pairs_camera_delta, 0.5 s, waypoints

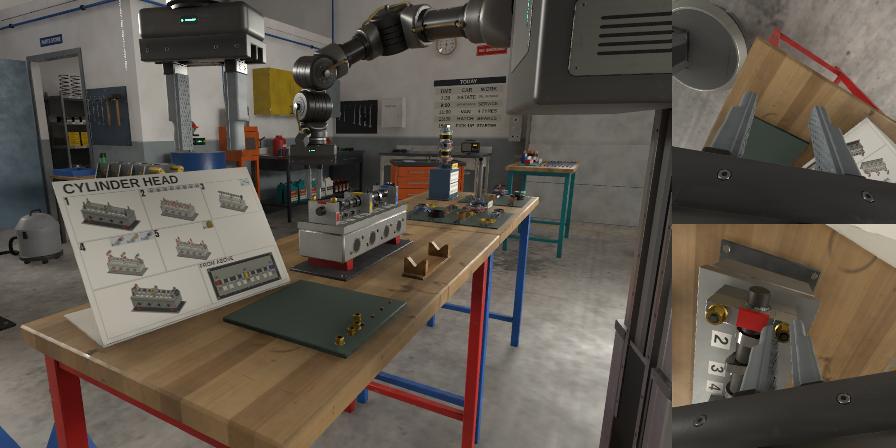R -55 -75 1085, 0 98 21, -100 0 3, 12. L -129 -87 445, 0 98 20, -97 -5 23, 48. Base. Camera 343, 0 -98 -21

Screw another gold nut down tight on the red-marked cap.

R: position x=-1 y=+0 z=+0 rotation rx=+0.0 ry=+57.8 rz=+12.7 grip=-12 | L: position x=+0 y=+0 z=+0 | base forward=+0 left=+0 turn_left=+0.0
